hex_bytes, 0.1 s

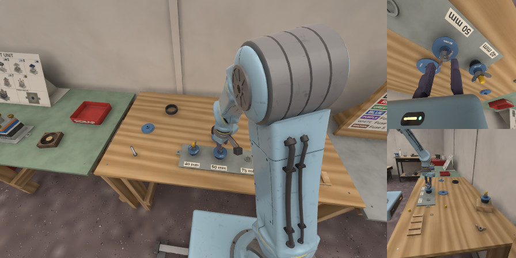R 108 550 382, 0 100 -1, -75 -1 -66, 32. Base. Camera 652, 0 76 66, 100 0 0

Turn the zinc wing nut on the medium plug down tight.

8287FC7FC7FE80D54B8E2800800800
